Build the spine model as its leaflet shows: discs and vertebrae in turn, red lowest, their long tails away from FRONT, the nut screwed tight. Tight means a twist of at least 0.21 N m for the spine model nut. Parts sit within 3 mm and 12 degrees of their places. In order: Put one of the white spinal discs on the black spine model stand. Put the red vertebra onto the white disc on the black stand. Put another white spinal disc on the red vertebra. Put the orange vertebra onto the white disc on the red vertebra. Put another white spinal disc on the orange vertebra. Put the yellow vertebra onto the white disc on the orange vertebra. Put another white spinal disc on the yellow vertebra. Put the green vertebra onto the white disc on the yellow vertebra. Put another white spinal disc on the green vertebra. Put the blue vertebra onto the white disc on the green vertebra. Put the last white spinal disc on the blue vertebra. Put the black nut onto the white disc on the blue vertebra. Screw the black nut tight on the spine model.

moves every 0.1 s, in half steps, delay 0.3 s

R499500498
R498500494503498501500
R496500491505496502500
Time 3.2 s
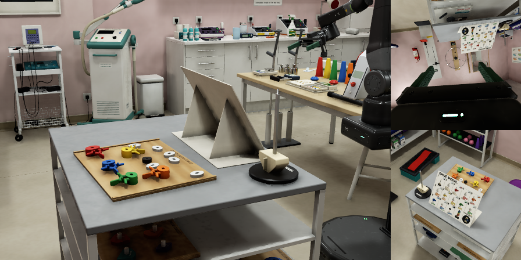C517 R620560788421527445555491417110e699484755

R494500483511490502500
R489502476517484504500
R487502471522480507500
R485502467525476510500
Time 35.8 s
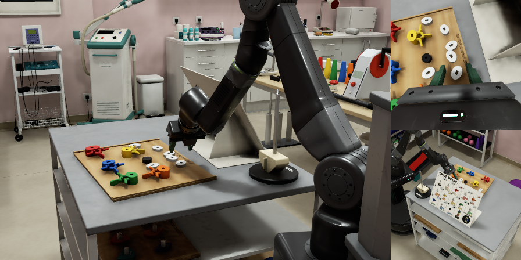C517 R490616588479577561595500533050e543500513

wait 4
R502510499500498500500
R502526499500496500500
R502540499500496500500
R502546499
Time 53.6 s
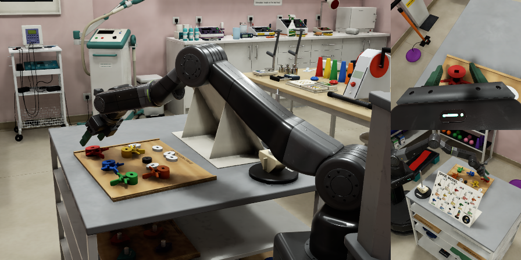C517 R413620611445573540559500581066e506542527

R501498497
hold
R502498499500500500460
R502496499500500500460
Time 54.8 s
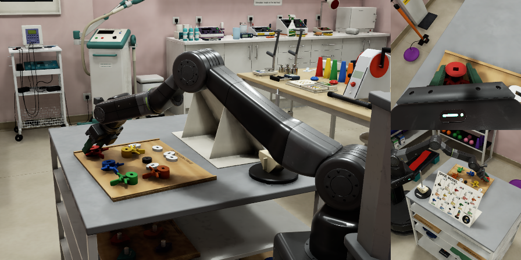C517 R413625611445573540559500581050e505543527

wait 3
R504484499
R507466497500502500500
R523442493500508500500
R543426490500516500500
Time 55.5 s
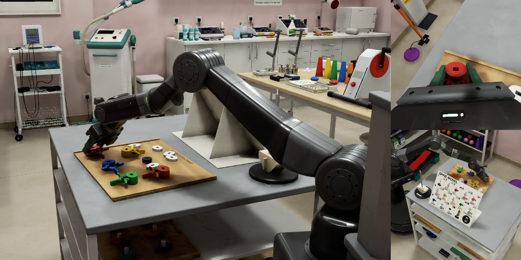C517 R414624611445573540559500581050e505543527

R565420486500524500500
R579426483500530500500
R589432482500534500500
R595438479500536500500
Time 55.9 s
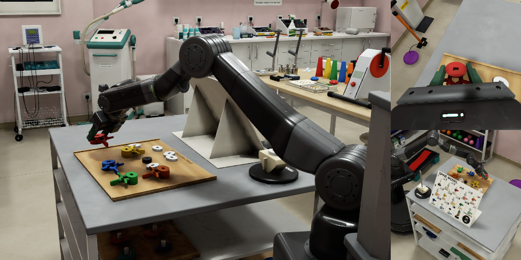C517 R422609610450573546568500573050e511529522

R599442478500538500500
R600446477499538498500
R602448477499538498500
R603448474500538500500
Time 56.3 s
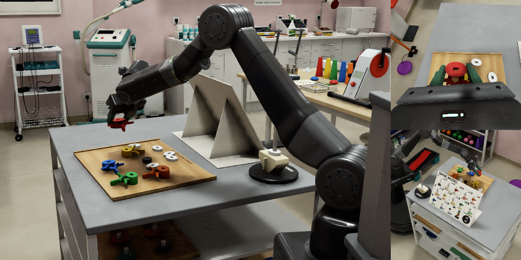C517 R443596606464573558585500552050e523513514

R603450474500538500500
R603450472500540500500
R603450472499540498500
R605450471499538498500
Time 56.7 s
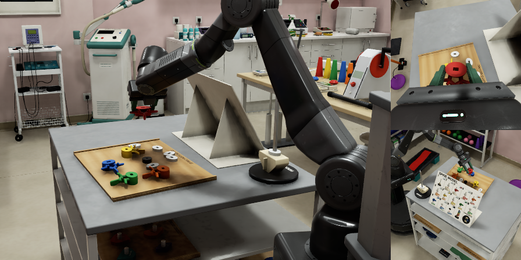C517 R465584600482573566596501526050e536501506

R605450471500538500500
R604448470500540500500
R602448470499540498500
R602448470499538498500
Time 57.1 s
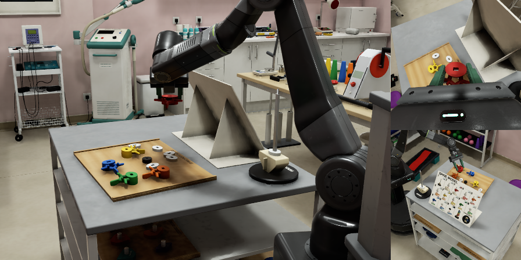C517 R487573594501573568600501498050e548493498

R602446470499538498500
R601446468499538498500
R601448468499538498500
R601448468500540500500
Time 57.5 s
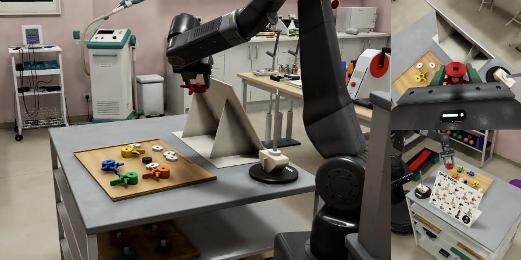C517 R509562588521573565595501469050e559488491

R603450468498540501500
R605456467497538499500
R607470466499538498500
R606486464500538500500
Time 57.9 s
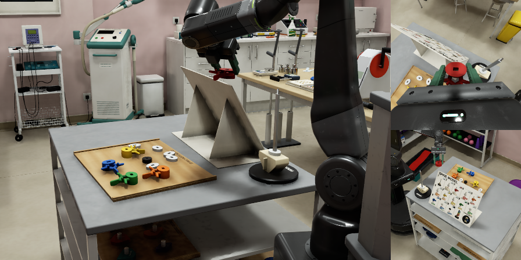C517 R531551581538573556582501443050e570485484

R601512467500534500500
R587534470499528498500
R557542481499518498500
R526538490499510498500
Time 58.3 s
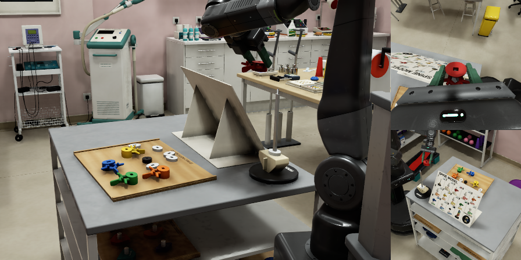C517 R554548573551573544564501423050e578483478

R509528496
R504516499
hold
hold
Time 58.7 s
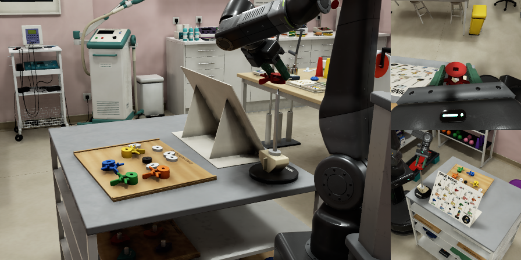C517 R562556571557573539557500418050e579483478

hold
hold
R500500500
hold
R500500500
R500500500
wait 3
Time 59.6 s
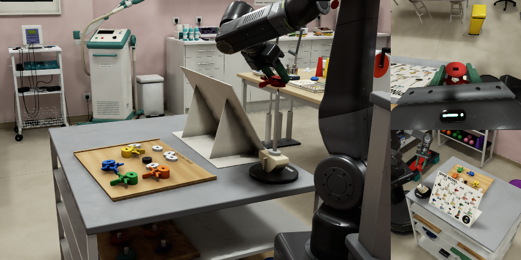C517 R562557571556573539557500418050e579483478

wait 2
R502502499
R502504499
R502506499
R500508500
R500508500
R502508499498500501500
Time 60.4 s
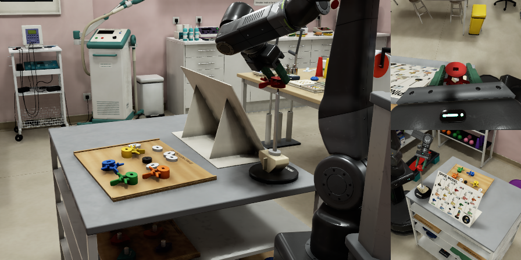C517 R562558571556573539557500418050e578483479

R501510497
R501510497
R500508500
R500508500
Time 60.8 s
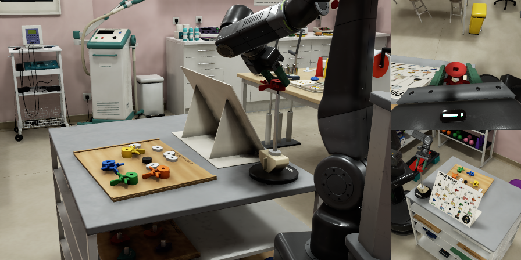C517 R562560571556573538557500418050e578483479

R502510499
R502508499
R500508500
R499508498
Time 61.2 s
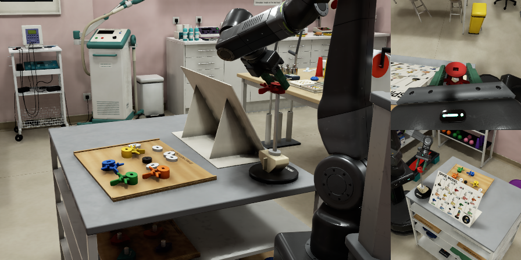C517 R562562571556573538557499418050e577483480

R501506497
R499504498
hold
hold
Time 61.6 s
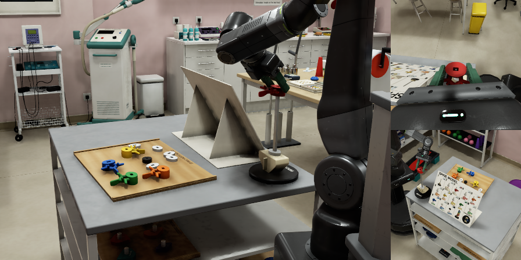C517 R562564571556573539557500418050e577483481

hold
R499514498
R499532498
R499556498
R499576498
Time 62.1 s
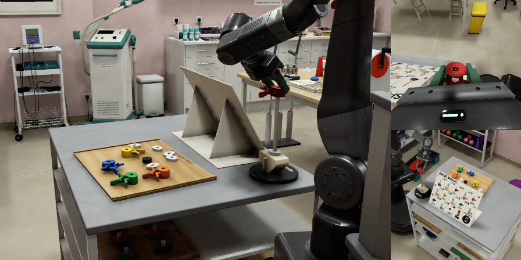C517 R562566571556573539557500418050e576484481

R499586498
R499590498
R499592498
R499590498
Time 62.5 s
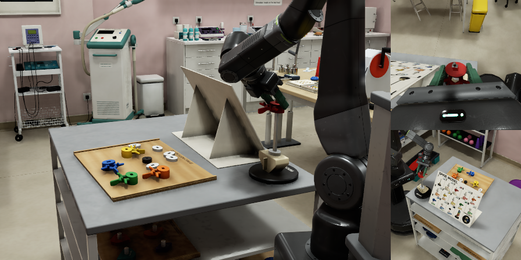C517 R562581571557573538557499418050e570485487

R499578498
R499564498
R499542498
R499522498501500502514
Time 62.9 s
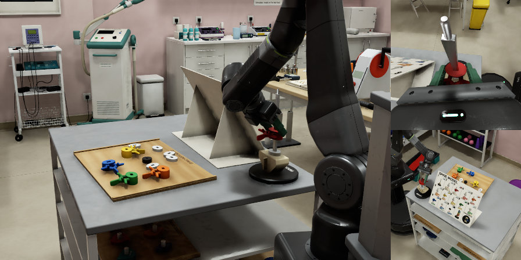C517 R562600571557573538557499418050e561489498

R499508498501500502511
hold
hold
hold
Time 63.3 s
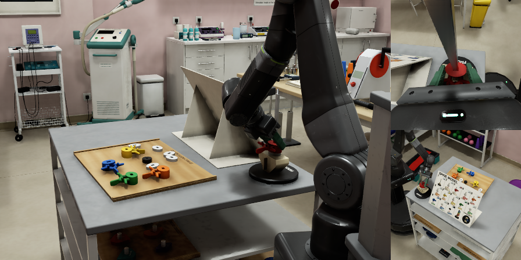C517 R562607571556573539557500418050e557491502

hold
R493488494
R481478490500498500500
R458466490500494500500
R433458491499492503488
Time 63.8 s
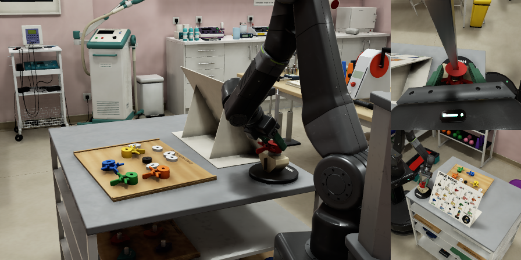C517 R562606571556573539557500418061e558490501

R411460497497488503500
R400470506497482503500
R392482513497478503500
R390492515497476503500
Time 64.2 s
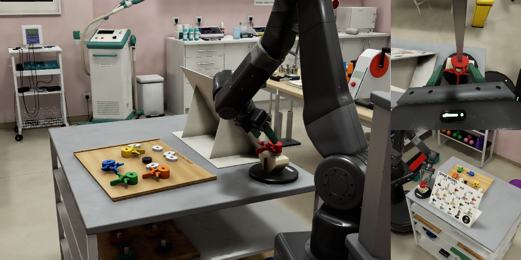C517 R550599569553574541561500421061e557489496

R391502517497474503500
R391506517497472503500
R391508517497470503500
R392508519497470503500
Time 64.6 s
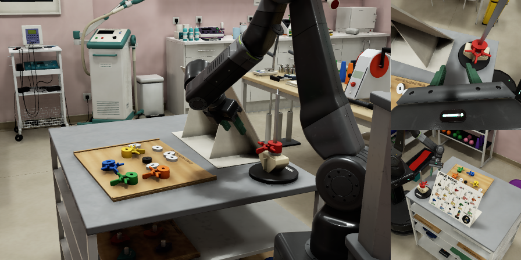C517 R526595572544576547573500432049e548492496

R392510519497472503500
R392514519499472503500
R394524518499474503500
R400534518497476503500
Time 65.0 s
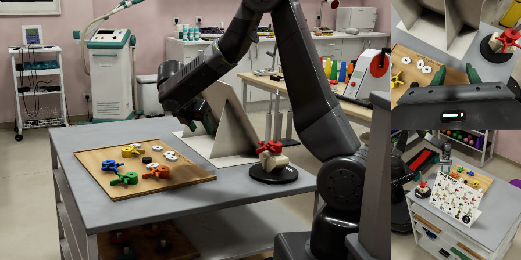C517 R501597576532578554586499450049e537498499

R414550515497480503500
R430558511497484503500
R453554507496490501500
R477542502
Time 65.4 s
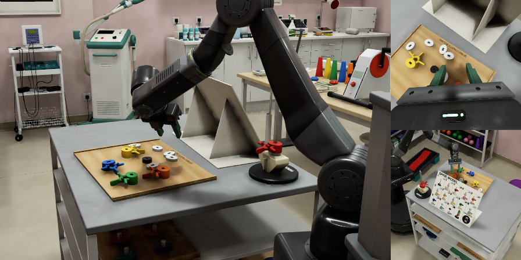C517 R477604580521580557594500467049e524507503

R492526501
R500512500
R504504499
hold
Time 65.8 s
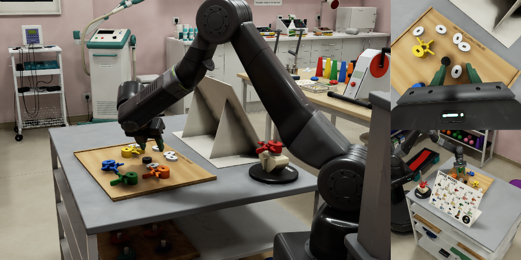C517 R468615581517581556596499472049e517513506

hold
hold
hold
hold
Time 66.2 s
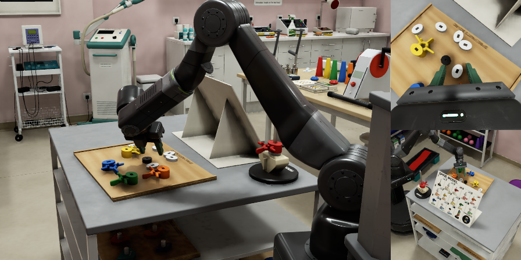C517 R468616581517581557596500472049e517513506

hold
R504496499
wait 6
R501510497501504502500
R503522497501508502500
R503538497500508500500
R503548497
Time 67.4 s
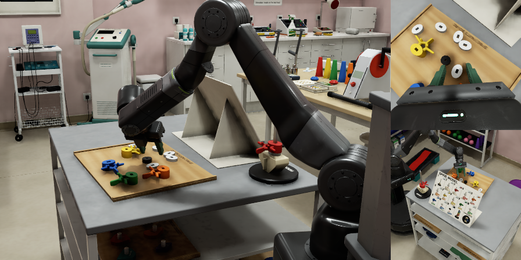C517 R468617581517581556596500471049e517514506

R502540499500502500500
R502522499
R502508499
hold
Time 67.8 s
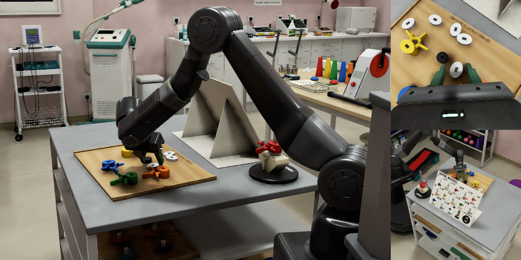C517 R469626581520581556594500467049e513519508

hold
R504498499500500500460
R504498499500500500460
R502498499500500500460
R501498497500500500460
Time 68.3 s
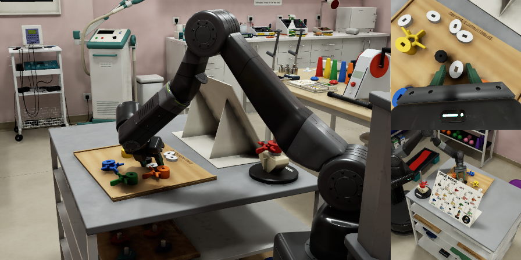C517 R469627581520581556594500467049e512519508

R501498497500500500490
R502498499500500500490
R502498499500500500490
hold
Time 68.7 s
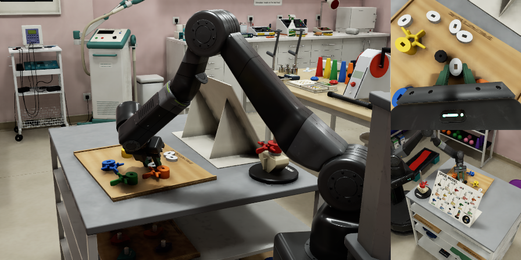C517 R469627581520581556594500467032e512519508

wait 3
R502484499
R504466500501498502500
R515440505501490502500
R527418509500484500500
R540406511498476501500
R547404512498468501500
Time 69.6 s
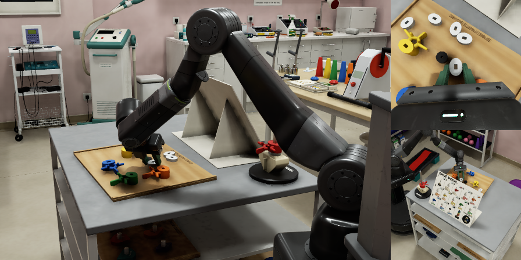C517 R469622581518581556595500469032e516515507

R555406511497464499500
R561410509497464499500
R565412501497464499500
R569414496496464500500
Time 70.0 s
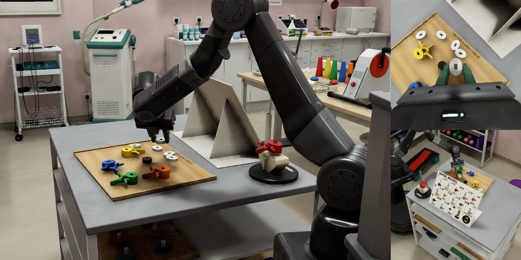C517 R478602584506582558599500489032e535500502

R574418492496466500500
R578422492496470500500
R581426495497472497500
R583430499497472497500
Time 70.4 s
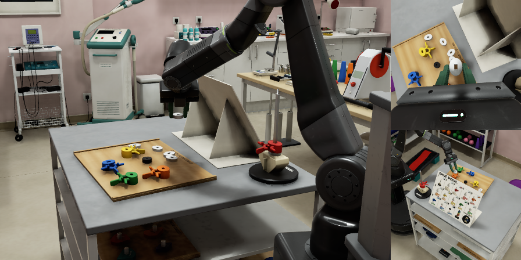C517 R493583584490583555598500517032e556489493

R584434503497472499500
R586436506500472500500
R590440507502474499500
R592444506501474497500
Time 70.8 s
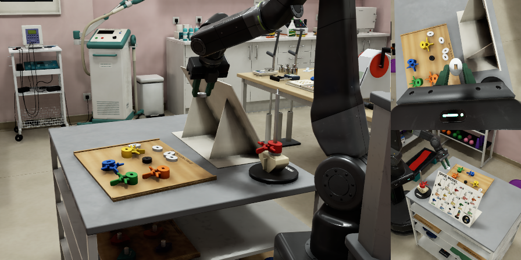C517 R510567584479585549592500539032e574484483

R596450500502472499500
R598460493503472501500
R600476475503474501500
R597494462503476501500
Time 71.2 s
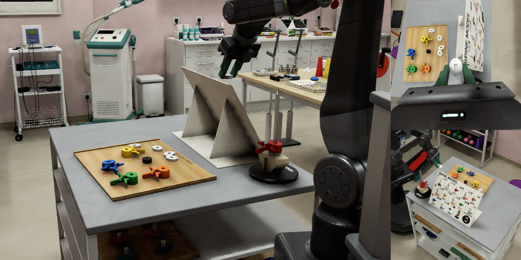C517 R530554585469584544582500557032e583483474

R586516451503478503500
R570536448503482503500
R547542459503488501500
R524538474
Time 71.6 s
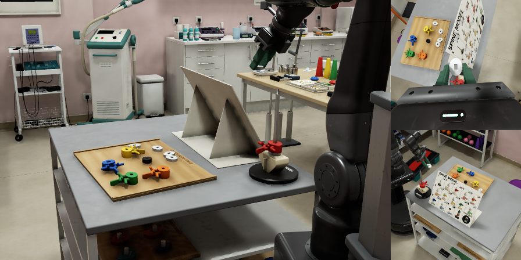C517 R552551579458582539569501572032e587483464

R510526488499498498500
R503514497
R502506499
hold
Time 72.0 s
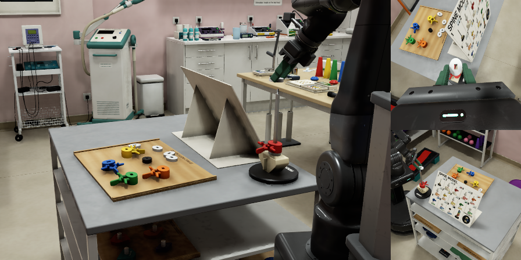C517 R560559571454581538564500577032e587484460

R500500500
hold
hold
hold
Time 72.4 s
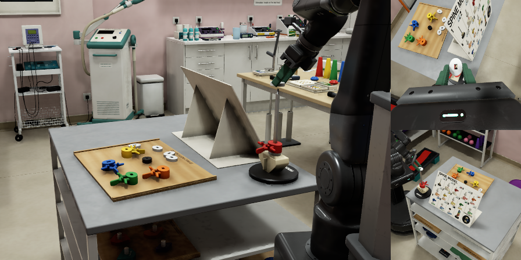C517 R561560571454581537563500577032e587483460

R498502501
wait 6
R500500500500504500500
R499500498502508499500
R499498498502512499500
R501498497501514497500
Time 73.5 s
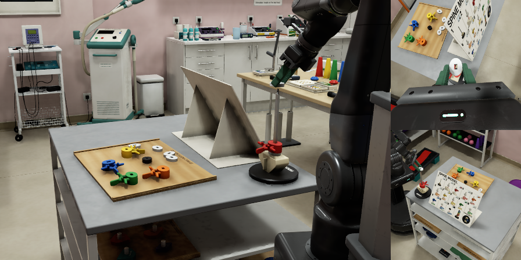C517 R560560571455581537564500577032e587483460

R502500499499514498500
R501500497500516500500
R501500497502516499500
R501498497501514497500
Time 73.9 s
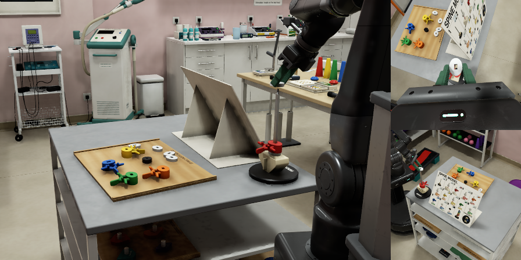C517 R560560570459581542571499571032e588484457

R502500499499514498500
R502500499500516500500
R501500497500516500500
R501498497500514500500
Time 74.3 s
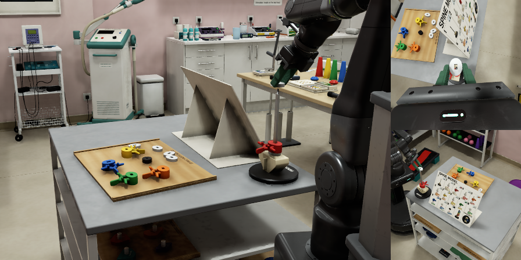C517 R561560570465581547578498562032e590484454

R502498499502514499500
R500498500502512499500
R499500498500508500500
R500500500500504500500
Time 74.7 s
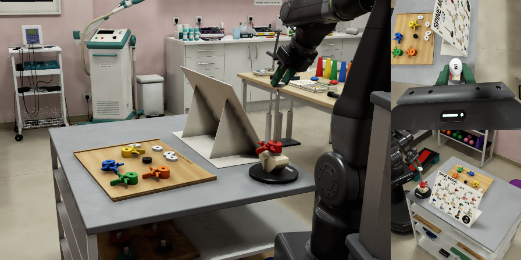C517 R561560570471581550585498552032e592485452

R502500499500502500500
hold
R500500500
hold
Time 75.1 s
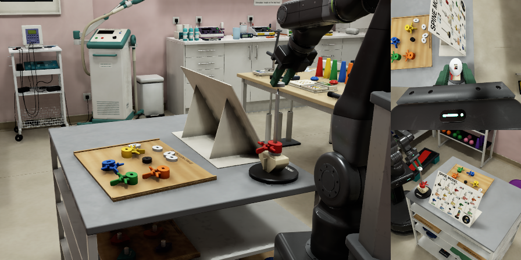C517 R561560569474581552588498548032e592485452

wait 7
R500502500
R501504502
R501506502
R500508500
R500510500
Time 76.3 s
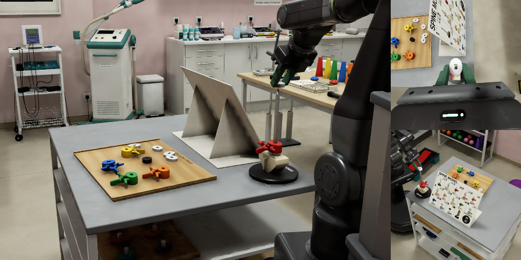C517 R561560570474581552588498548032e592485452

R500510500
R500510500
R500508500
R500508500
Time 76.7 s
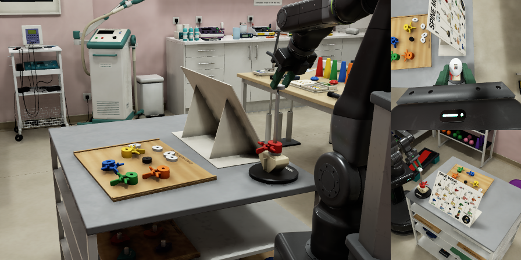C517 R561562570474581552588498548032e592485453

R500510500
R500510500
R500508500
R500508500
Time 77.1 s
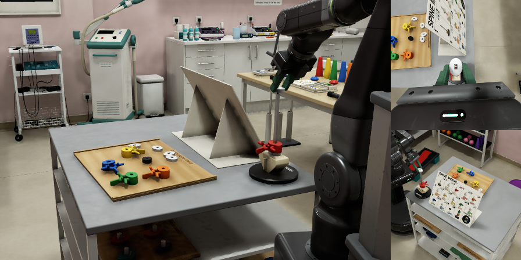C517 R561565570474581552588498548032e592485454

R500510500
R500508500
hold
hold
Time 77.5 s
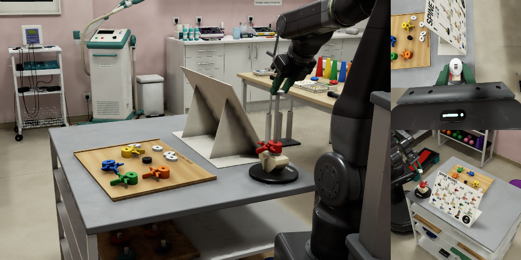C517 R561566570474581553588497547032e591484454

hold
R499510498
R499526498
R499548498
R499566498
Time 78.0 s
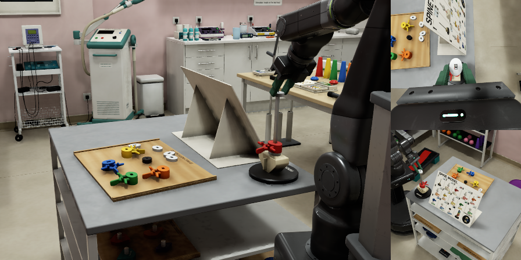C517 R561567570474581553588497547032e591484455

R500578500
R500582500
R499582498
R499578498
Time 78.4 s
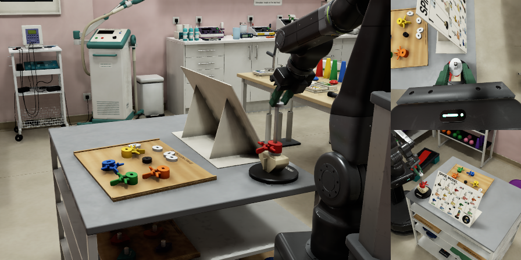C517 R561579570474581552588497548032e588483462

R500566500
R500550500
R499532498
R499518498500500500514
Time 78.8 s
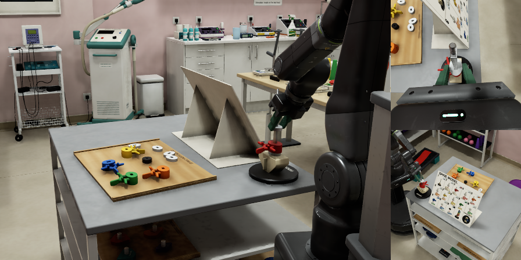C517 R561597570474581552588497547032e583483476

R499506498500500500510
hold
hold
hold
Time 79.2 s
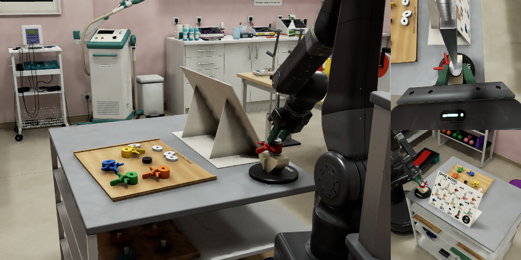C517 R561603570474581552588497547032e581483481

hold
hold
R500500500
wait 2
R504490492500500500522
R504478482500498500500
R497464465498490501500
